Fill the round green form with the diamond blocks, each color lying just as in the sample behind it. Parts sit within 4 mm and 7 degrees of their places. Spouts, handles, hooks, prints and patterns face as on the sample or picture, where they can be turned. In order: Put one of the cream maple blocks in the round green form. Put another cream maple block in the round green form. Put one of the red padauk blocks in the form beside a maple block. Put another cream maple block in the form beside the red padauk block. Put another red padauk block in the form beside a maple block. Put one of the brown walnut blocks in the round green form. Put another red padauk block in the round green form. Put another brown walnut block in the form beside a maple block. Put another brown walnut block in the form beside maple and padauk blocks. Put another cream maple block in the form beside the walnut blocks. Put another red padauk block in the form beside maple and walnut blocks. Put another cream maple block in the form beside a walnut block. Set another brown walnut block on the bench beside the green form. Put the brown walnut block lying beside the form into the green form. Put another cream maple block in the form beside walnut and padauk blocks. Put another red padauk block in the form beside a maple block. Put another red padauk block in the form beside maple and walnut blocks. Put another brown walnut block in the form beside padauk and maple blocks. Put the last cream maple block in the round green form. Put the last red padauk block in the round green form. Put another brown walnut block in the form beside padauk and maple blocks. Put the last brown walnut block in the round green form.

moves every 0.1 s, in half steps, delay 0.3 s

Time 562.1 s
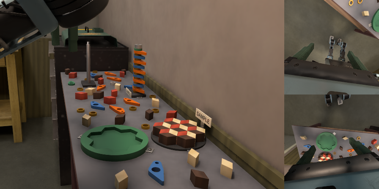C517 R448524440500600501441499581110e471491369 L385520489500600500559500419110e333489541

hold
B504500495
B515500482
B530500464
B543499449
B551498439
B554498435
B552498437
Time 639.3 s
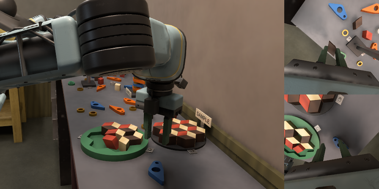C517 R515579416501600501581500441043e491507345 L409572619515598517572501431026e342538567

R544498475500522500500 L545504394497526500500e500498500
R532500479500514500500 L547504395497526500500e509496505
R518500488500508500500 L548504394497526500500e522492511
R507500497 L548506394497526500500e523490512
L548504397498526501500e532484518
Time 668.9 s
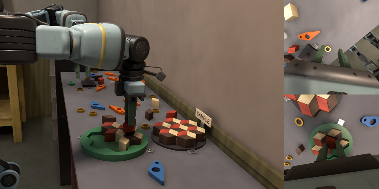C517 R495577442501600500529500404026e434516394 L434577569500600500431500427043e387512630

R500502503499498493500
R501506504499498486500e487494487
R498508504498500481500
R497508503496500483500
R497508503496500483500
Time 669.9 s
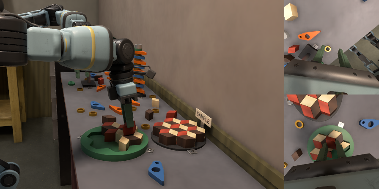C517 R494580443518598497529492405026e431516390 L434577569500600500431500427043e387511630

R497500500501500504500
R500502500502500512500
R504504499504500517500
R506508501504500517500
R504510499503500516500
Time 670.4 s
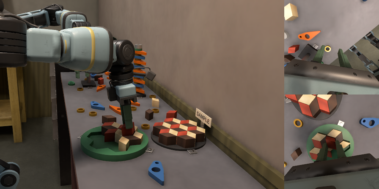C517 R494580442515599498529493404026e431517390 L434577569500600500431500427043e387511630

R502508499502500512500
R500510500
R500510500501500502500
R500510500
R500512500
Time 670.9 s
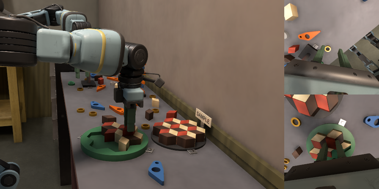C517 R495583442501600500529500404026e435517394 L434577569500600500431500427043e387511630

R500512500
R500510500
hold
hold
hold
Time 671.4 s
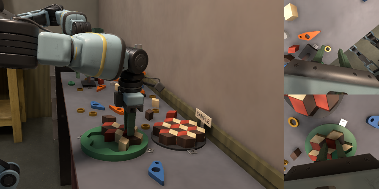C517 R495586442501600501529500404026e435518394 L434577569500600500431500427043e387511630

R500500500500500500510
hold
R500490503
R497472505
R488466523
R473476550500500500493
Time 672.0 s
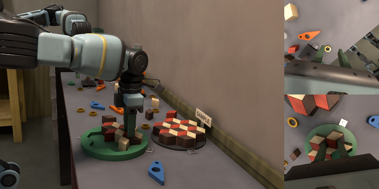C517 R495586442501600501529500404036e435518394 L434577569500600500431500427043e387511630

R464486570500500500507e512478521
R460494578
R459500580
R458502578
R459504577
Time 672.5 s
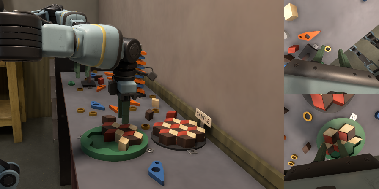C517 R488580454501600501529500404036e436515396 L434577569500600500431500427043e387512630

R459506577
R466512563
R480520539e514496527
R491518518
hold
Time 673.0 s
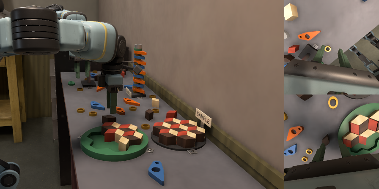C517 R477581475501600501529500404043e442512406 L434577569500600500431500427043e387512630

R500502500
hold
hold
R503512500500502500500
R503522500
R501524502499502498500
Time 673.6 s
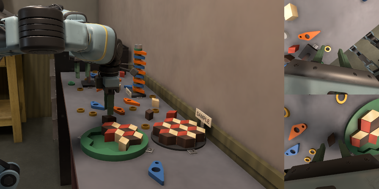C517 R475584479501600501529501404043e444512410 L434577569500600500431500427043e387512630

R500522500
R500516500500500500500
R500508500
hold
hold
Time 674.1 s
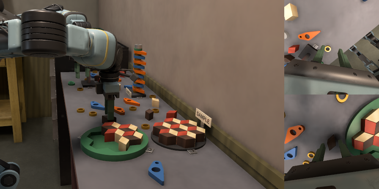C517 R476589479501600500528500404043e445514411 L434577569500600500431500427043e387512630

R500500500500500500480
hold
hold
hold
R500496500
R499482498
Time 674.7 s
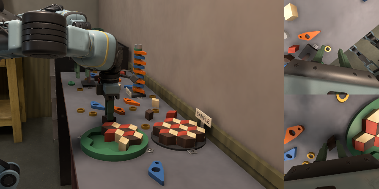C517 R476589479501600500528500404026e445514411 L434577569500600500431500427043e387512630

R500462497500500500496
R502442490
R504432479
R506450454e475482466
R510474430
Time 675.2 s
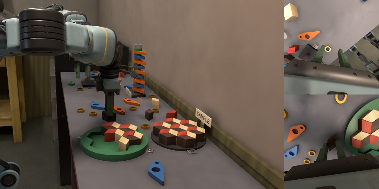C517 R476585479501600500528500404026e445513410 L434577569500600500431500427043e387512630

R513492420
R514500419
R514502419
R513502417498498501500
R513502417e463512458
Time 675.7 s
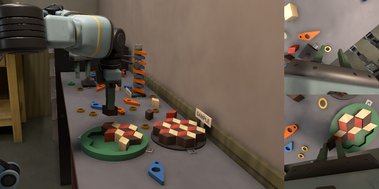C517 R478575463501600501528500404026e437511399 L434577569500600500431500427043e387512630

R514504422
R510510443
R505514465
R503508485
hold
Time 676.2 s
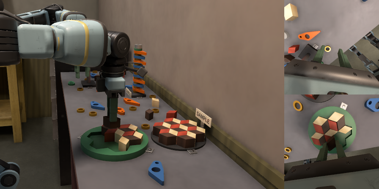C517 R482576441501600500529500404026e428516387 L434577569500600500431500427043e387511630

hold
R501510502
R501518502502500499500
R501524502
R498528501
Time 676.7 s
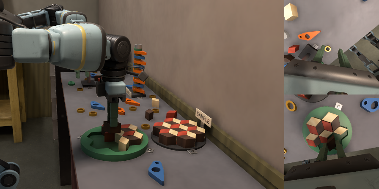C517 R482577438501600500529500404026e426517385 L434577569500600500431500427043e387512630

R500528503
R503524500
R504518502
R504512502
hold
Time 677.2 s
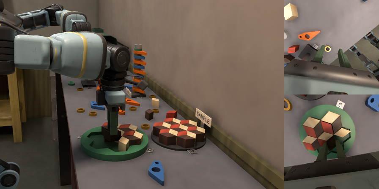C517 R483584438501600501529500404026e427519385 L434577569500600500431500427043e387512630

hold
hold
R500500500500500500510
hold
R500494500 L493494498
R500482500 L479482494
